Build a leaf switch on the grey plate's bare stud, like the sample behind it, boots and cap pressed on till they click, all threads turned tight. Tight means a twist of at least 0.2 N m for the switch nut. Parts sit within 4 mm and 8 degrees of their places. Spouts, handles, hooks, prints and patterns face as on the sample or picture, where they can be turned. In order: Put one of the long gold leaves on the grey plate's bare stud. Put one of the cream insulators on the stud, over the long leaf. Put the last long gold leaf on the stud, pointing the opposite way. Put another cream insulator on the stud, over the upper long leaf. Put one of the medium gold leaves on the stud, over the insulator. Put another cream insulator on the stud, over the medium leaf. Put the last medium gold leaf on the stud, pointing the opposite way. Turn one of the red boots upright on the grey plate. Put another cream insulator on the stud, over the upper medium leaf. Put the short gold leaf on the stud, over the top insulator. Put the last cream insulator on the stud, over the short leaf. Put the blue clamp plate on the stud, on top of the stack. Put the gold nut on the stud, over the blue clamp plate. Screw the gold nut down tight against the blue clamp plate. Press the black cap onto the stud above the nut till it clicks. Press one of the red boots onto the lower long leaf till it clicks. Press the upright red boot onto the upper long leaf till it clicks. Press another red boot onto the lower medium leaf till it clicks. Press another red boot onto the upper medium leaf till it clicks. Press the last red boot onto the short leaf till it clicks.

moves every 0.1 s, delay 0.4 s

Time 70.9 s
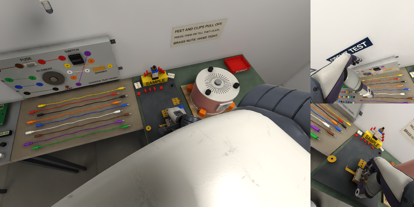C561 R518676322496600497474502596024t516521607i517573607m506545563r490542556l478542551e600611264 L425551357500600500556500417096t515512623i521394624m504394625r487393622l472396602e396534271 E466560

Rt500506498i501495499r500501500
Rt500499500i500501500r500499500
Rt500497500i500502500r500499500
hold
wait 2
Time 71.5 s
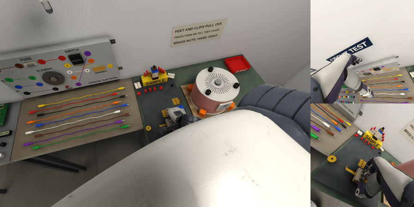C561 R518676322496600497474501596024t516521607i517573608m506545563r490542556l478542551e600611264 L425551357500600500556500417096t515512623i521394624m504394625r487393622l472396602e396534271 E466560

R500495500m500499504r500499502l500498503
R500488500t499497501i499504500m500498507r500499506l500499503
R500477501500499500500t499495504i499506504m500498507r500499505l501498506
R500468502500497500500i499505504m500499507l501500504
R498472506500485499500r500500502l500500503
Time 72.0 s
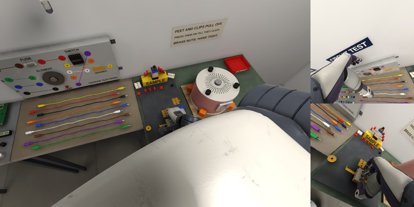C561 R518676322496600497474502596027t516518607i517575608m506545563r490542556l478542551e600611264 L425551357500600500556500417096t515512623i521394624m504394625r487393622l472396602e396534271 E466560

R496483511500471498500r500500502l500500502e524468557
R495494514501462497500m500501502r500500502e522458570
R494501513501460497500r500500502
R495505512501459497500m500500501r500500502l501500501
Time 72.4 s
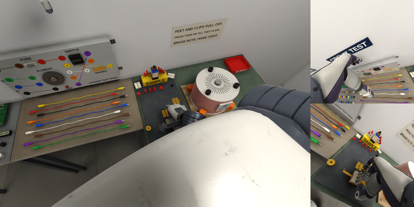C561 R517666323496600497470501595034t515514610i516581611m506543572r490540562l478540557e605606270 L425551357500600500556500417096t515512623i521394624m504394625r487393622l472396602e396534271 E466560

R496506510502459498500r500500502
R497506509502461498500l500499501
R497507509502465499500l500499501
R498507510503467500500
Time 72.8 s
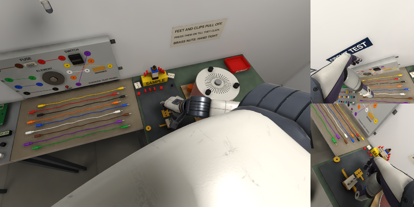C561 R515663327502600498424503565035t515513611i515581611m506544574r490540564l478540558e610589299 L425551357500600500556500417096t515512623i521394624m504394625r487393622l472396602e396534271 E466560

R498506510503467500500
R498506509502468499500
R497506508503467499500
R496507508503464501500
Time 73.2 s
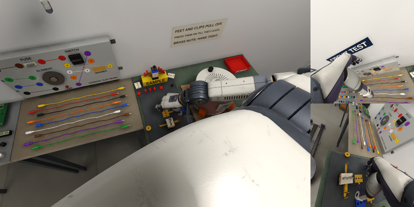C561 R514667332505600505400504509034t515513611i515581611m506543575r490540566l478539560e606578316 L425551357500600500556500417096t515512623i521394624m504394625r487393622l472396602e396534271 E466560

R496507509503461501500
R497507510503460501500
R497507510503459502500
R497508510503459502500
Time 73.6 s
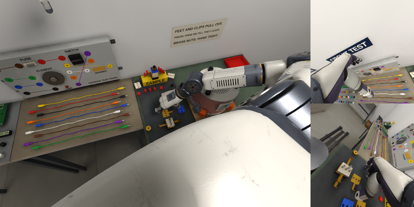C561 R513669336503599510406506467034t515513611i515581611m506543575r490540566l479539560e601580322 L425551357500600500556500417096t515512623i521394624m504394625r487393622l472396602e396534271 E466560

R497508510503459502500
R497508511502459502500
R497508512502459503500
R497509512501459503500
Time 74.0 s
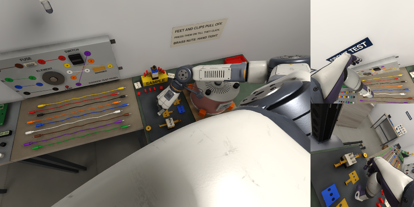C561 R511672340492599513441506420034t515513611i515581611m506543575r490540566l479539560e591589326 L425551357500600500556500417096t515512623i521394624m504394625r487393622l472396602e396534271 E466560

R496510513501466502500
R496511513501477501500
R497509509501488501500
hold
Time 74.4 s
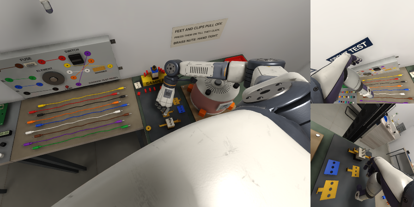C561 R509676345480598507505508400034t515513611i515581611m506543575r490540566l479539560e578595331 L425551357500600500556500417096t515512623i521394624m504394625r487393622l472396602e396534271 E466560

R500501500500499500500
R501500500
hold
hold
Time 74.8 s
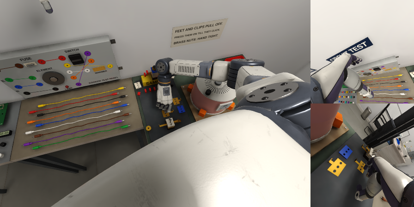C561 R508679349477597502527509404034t515513611i515581611m506543575r490540566l479539560e571597332 L425551357500600500556500417096t515512623i521394624m504394625r487393622l472396602e396534271 E466560

R499503500
R498507499500501499500
R499508499
R499507499
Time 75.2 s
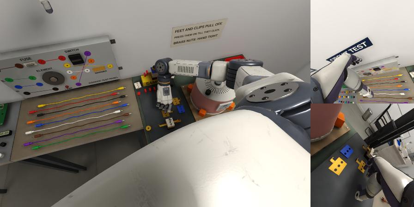C561 R508679349477597502527508404034t515513611i515581611m506543575r490540566l479539560e571597333 L425551357500600500556500417096t515512623i521394624m504394625r487393622l472396602e396534271 E466560

R499505502
R498502505e495498503
R498502508501500500500
R497502510
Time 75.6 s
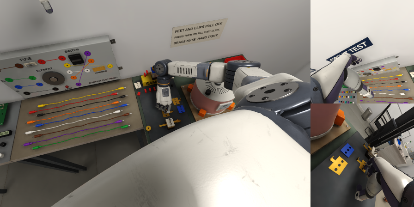C561 R507682349478598502526508404034t515513611i516581611m506543575r490540566l479539560e569599332 L425551357500600500556500417096t515512623i521394624m504394625r487393622l472396602e396534271 E466560

R497502509
R497502510i500497501
R497502510i500496501
R497502510i500495500
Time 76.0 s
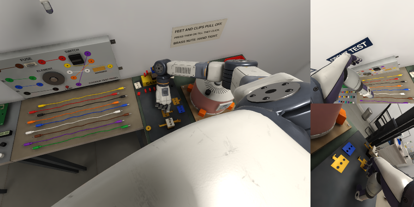C561 R507683351478598502526508404036t515513611i515583611m506543575r490540566l479539560e567598334 L425551357500600500556500417096t515512623i521394624m504394625r487393622l472396602e396534271 E466560

R498500507i501494500
R499497504t500500498
R501495498500500499500t501504496i500499500
R502496491500500496500i500502500
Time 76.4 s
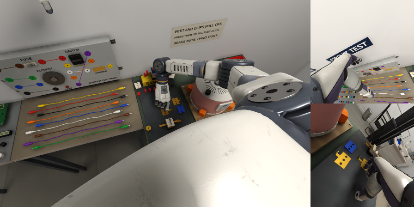C561 R506682355478598502526508404035t515513611i515583611m506543575r490540566l479539560e564599335 L425551357500600500556500417096t515512623i521394624m504394625r487393622l472396602e396534271 E466560

R504497482499500491500i500502500
R504497475498501485500t500508498i501491496m500500498r500500499l500500499
R503498477498501485500t500502499i501496496m500500499r500500501l501500500
R503499484499500490500i501497497m500500501
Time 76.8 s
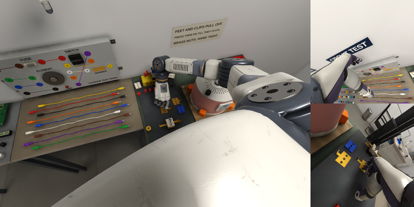C561 R506681353481598503526508404030t516516607i515580611m506543575r490540566l479539560e565598334 L425551357500600500556500417096t515512623i521394624m504394625r487393622l472396602e396534271 E466560

R502500491m500500501r500500501
R501500496
hold
hold
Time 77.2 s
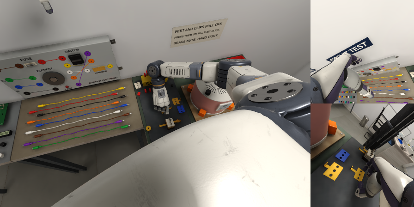C561 R509680345499600501526501404024t516520606i516575607m506543574r490540566l479539560e564599334 L425551357500600500556500417096t515512623i521394624m504394625r487393622l472396602e396534271 E466560

hold
R499502500499502499500
R498506500499503499500
R498509500500503500500
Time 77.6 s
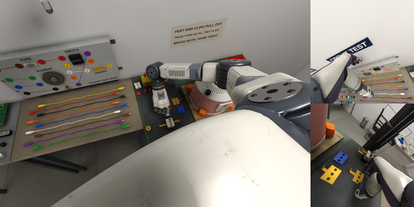C561 R509680344500600500527501404025t516519606i516575607m506543574r490540566l479539560e563599334 L425551357500600500556500417096t515512623i521394624m504394625r487393622l472396602e396534271 E466560

R499510500
R500509500
R500506500
R500503500
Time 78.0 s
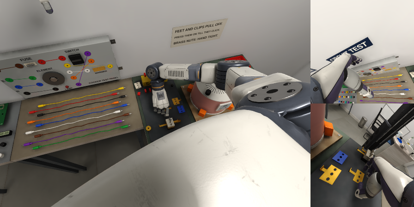C561 R508682343501600500523500403025t516519606i516575607m506543574r490540566l479539560e562600334 L425551357500600500556500417096t515512623i521394624m504394625r487393622l472396602e396534271 E466560

Ri500499501
Rt501509501i500496501
hold
R500503501t501505501i500496501
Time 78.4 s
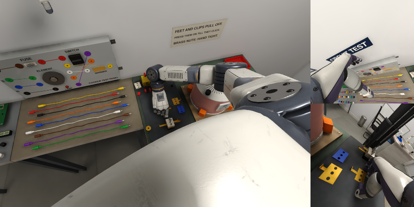C561 R508685344501600500523500403025t516519606i517575607m506543574r490540566l479539560e561601333 L425551357500600500556500417096t515512623i521394624m504394625r487393622l472396602e396534271 E466560

R500503500t500499499i500497499r500500499
R500503500t500504497i501491497m500500497r500500497l500500498
R500502501t501510496i502487495l500500497
Rt501512497i502486496m500500497r500500497
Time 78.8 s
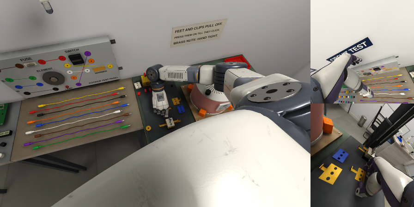C561 R508685344501600500523500403022t516523607i516575608m506543574r490540566l479539560e561601334 L425551357500600500556500417096t515512623i521394624m504394625r487393622l472396602e396534271 E466560

R500501501t501514496i502485495m500500497r500500497l501500497
Rm500500497r500500497
Rm500500497r500500497l501501498
Rm500500497r500500497l500500498
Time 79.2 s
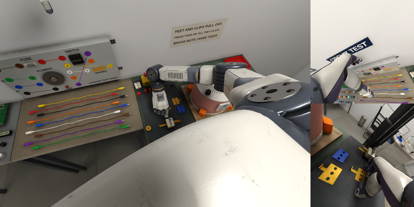C561 R508685343501600500523500403022t517522606i516574607m506543571r490540563l479539557e561601333 L425551357500600500556500417096t515512623i521394624m504394625r487393622l472396602e396534271 E466560

R500495501
R500486500m500500497r500501497l500500498
R501478499500508500500
R502475498500520500500
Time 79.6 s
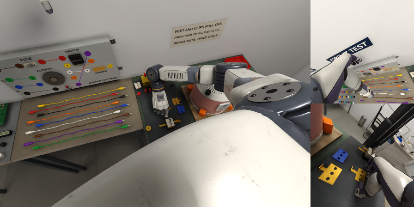C561 R508685343501600500523500403022t517522606i516574607m506544568r490540560l479540554e561601333 L425551357500600500556500417096t515512623i521394624m504394625r487393622l472396602e396534271 E466560

R502479496499531500500m500501498r499501499l500501499
R502483496499538500500
R502487496500540500500
R502488496500541500500m500501499r500502499l500501499
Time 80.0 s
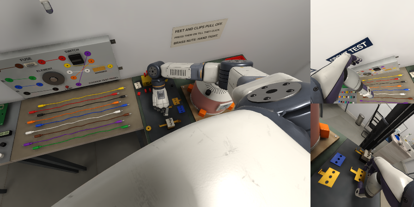C561 R509677343501600500510500400022t517521607i517573607m506544565r490541557l479540552e568598333 L425551357500600500556500417096t515512623i521394624m504394625r487393622l472396602e396534271 E466560

R502488495500542501500e539481487
R503489494500542501500
R503489493500542500500
R504490492500541500500
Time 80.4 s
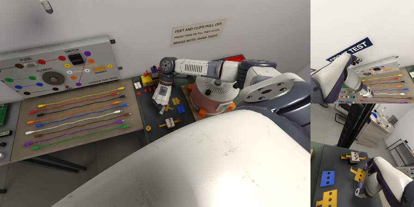C561 R509670341501600499453500412023t517521607i517573607m506545563r490542556l478541551e583594328 L425551357500600500556500417096t515512623i521394624m504394625r487393622l472396602e396534271 E466560

R504492492500539500500
R504494492500536500500
R503495491500533500500
R503495491500531501500e515492485
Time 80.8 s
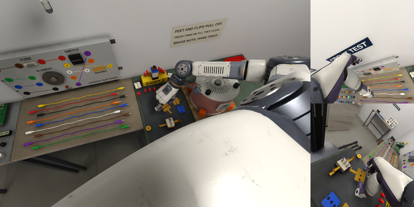C561 R510666338501600499411500455023t517521607i517573607m506545562r490543556l478541551e598583323 L425551357500600500556500417096t515512623i521394624m504394625r487393622l472396602e396534271 E466560

R502496491500530501500e515503479
R503497490500530500500e513511475
R503497490500533500500e512520467
R504498491500536500500e510532456
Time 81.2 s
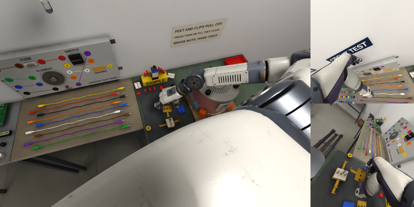C561 R512663335500600499400500504023t517521607i517573607m506545562r490543556l478541551e606576318 L425551357500600500556500417096t515512623i521394624m504394625r487393622l472396602e396534271 E466560

R505498491501538499500
R506498489501541499500
R506498488500543499500
R506500487500541499500
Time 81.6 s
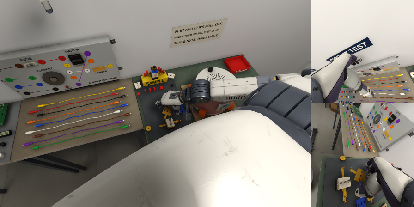C561 R513662331499600499413500549023t517521607i517573607m506545562r490543556l478541551e611584304 L425551357500600500556500417096t515512623i521394624m504394625r487393622l472396602e396534271 E466560

R506504486500531499500
R505508487500519499500
R502507492500509499500
hold
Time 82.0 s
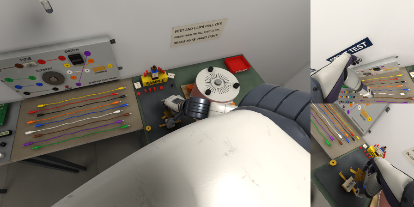C561 R516661326499600500456500590023t517521607i517573607m506545562r490543556l478541551e606605276 L425551357500600500556500417096t515512623i521394624m504394625r487393622l472396602e396534271 E466560

R500501499
hold
hold
R500501499499501503500
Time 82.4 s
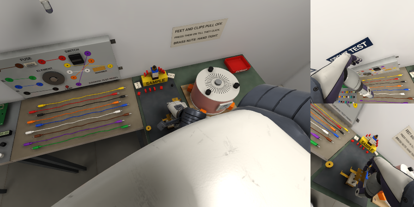C561 R518663322500600500473500596023t517521607i517573607m506545562r490543556l478541551e601610265 L425551357500600500556500417096t515512623i521394624m504394625r487393622l472396602e396534271 E466560

R501502499497503507500
R502504499
R501505500499501502500
R499505500
R499505500e500500501
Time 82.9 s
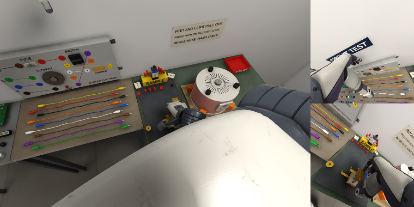C561 R518663322497600499475501597023t517521607i517573607m506545562r490543556l478541551e602609264 L425551357500600500556500417096t515512623i521394624m504394625r487393622l472396602e396534271 E466560

R500506500e501499502
R500506500
R500505500
R500505500
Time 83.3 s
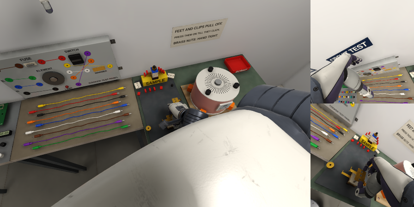C561 R518665322494600497476501597023t517521607i517573607m506545562r490543556l478541551e602609264 L425551357500600500556500417096t515512623i521394624m504394625r487393622l472396602e396534271 E466560

R500506500
R500506500
R500505500
R500505500
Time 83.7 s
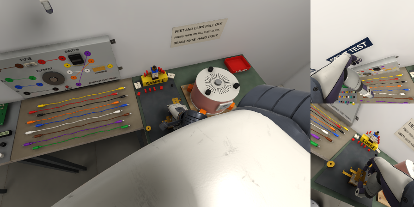C561 R518668322494600497476501597023t517521607i517573607m506545562r490543556l478541551e602609264 L425551357500600500556500417096t515512623i521394624m504394625r487393622l472396602e396534271 E466560

R500505500
R500505499
R500506500
R500506500
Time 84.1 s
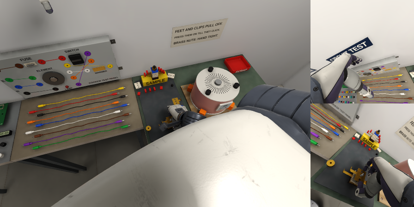C561 R518670322494600497476501597023t517521607i517573607m506545562r490543556l478541551e602610263 L425551357500600500556500417096t515512623i521394624m504394625r487393622l472396602e396534271 E466560

R500505500
R500505500
R500506500
R500505500
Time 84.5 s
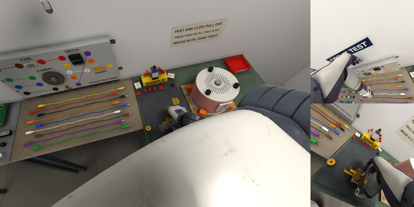C561 R518673322494600497476501597023t517521607i517573607m506545562r490543556l478541551e601610263 L425551357500600500556500417096t515512623i521394624m504394625r487393622l472396602e396534271 E466560

R500503500
hold
hold
hold
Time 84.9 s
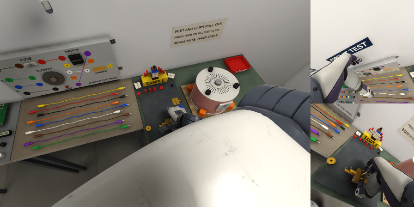C561 R518675322494600497476501597023t517521607i517573607m506545562r490543556l478541551e600611262 L425551357500600500556500417096t515512623i521394624m504394625r487393622l472396602e396534271 E466560

Rt500508498i501492498
Rt500501500i500499500
Rt500498500i500502500
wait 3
R500497500t500498501
R500490500m500499502r500499502l500499501
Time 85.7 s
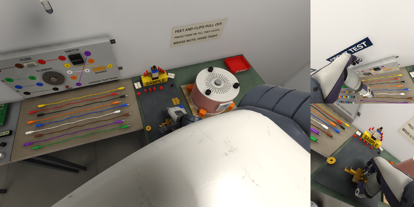C561 R518675322494600497476501597024t517521606i516574607m506545562r490543556l478541551e600611262 L425551357500600500556500417096t515512623i521394624m504394625r487393622l472396602e396534271 E466560

R500479501t500504500i500495501m500498512r500497510l501498509
R499467502
R490467510501502496500i500495500e491509517
R476480526503505488500i501495500e459535529
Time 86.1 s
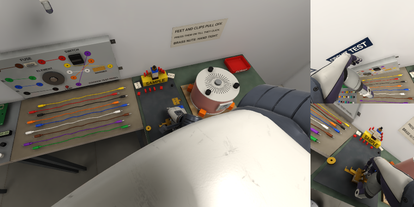C561 R518673322494600497476501597026t517519607i516575607m506545563r490543556l478541551e601610262 L425551357500600500556500417096t515512623i521394624m504394625r487393622l472396602e396534271 E466560

R464496538504508482500e430551537
R458509542503509478500t500503500i500497500
R456515543503510475500t501503500
R457517543503510474500t501503500
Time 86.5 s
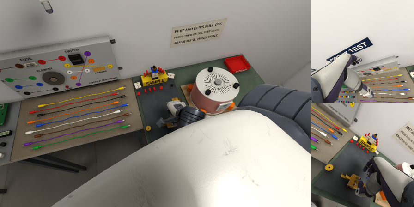C561 R513662327501600499480501598018t517523607i517569608m506543574r490540566l479539560e594616270 L425551357500600500556500417096t515512623i521394624m504394625r487393622l472396602e396534272 E466560

R459516541502510476500t501502499i501496499m500500499l500500499
R464514538501509479500t500501500i500499500m500501500l500499500
R468514535501508481500m500501500
R471514531500507484500i500502500m500500501
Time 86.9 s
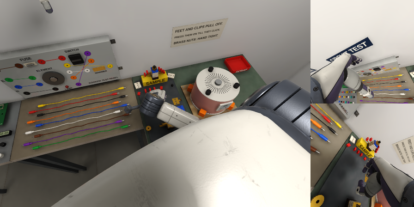C561 R497667345536593501494501600014t517526607i517566608m506543574r490540566l479539560e557631286 L425551357500600500556500417096t515512623i521394624m504394625r487393622l472396602e397534271 E466560

R474513528500506487500i500501500
R478512525500504489500l500501500
R484511519500502493500e464477518
R490510512e479483514
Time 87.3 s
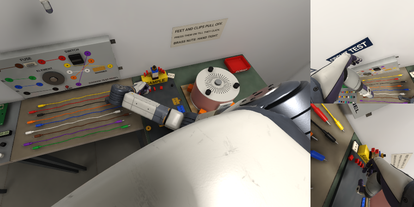C561 R483673360561579495507501600012t517528607i517566608m506544574r490540566l479538560e526627300 L425551357500600500556500417096t515512623i521394624m504394625r487393622l472396602e396534271 E466560

R497506506
hold
hold
hold
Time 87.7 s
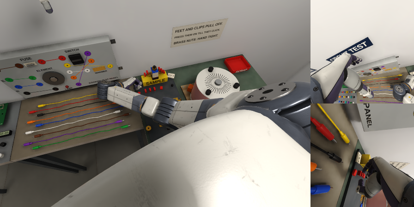C561 R476677368569571492512500599012t517528607i518566608m506544575r490540566l478539560e509618308 L425551357500600500556500417096t515512623i521394624m504394625r487393622l472396602e397534271 E466560

hold
R501502500500500508500
R502502500501500514500
R503504500501500511500
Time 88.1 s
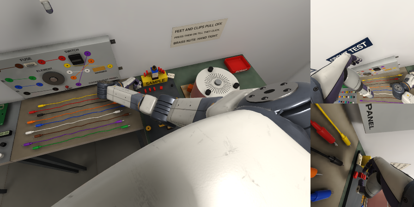C561 R475677369569572492511500599012t517528607i518566608m506544575r490540566l478539560e508617308 L425551357500600500556500417096t515512623i521394624m504394625r487393622l472396602e396534271 E466560

R501507500
R499509500
R498509501
R499507501
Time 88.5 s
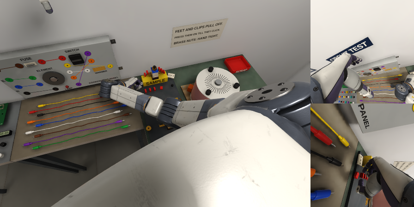C561 R475679369559581493511500599012t517528607i518566608m506544575r490540566l478539560e515621306 L425551357500600500556500417096t515512623i521394624m504394625r487393622l472396602e396534271 E466560

R501506500
R501504499
R500503499
hold
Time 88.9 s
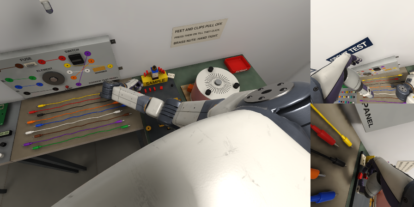C561 R476682369559581493511501599012t517528607i518566608m506544575r490540566l478539560e514620306 L425551357500600500556500417096t515512623i521394624m504394625r487393622l472396602e397534271 E466560

hold
Rt500505500i500495500
hold
hold
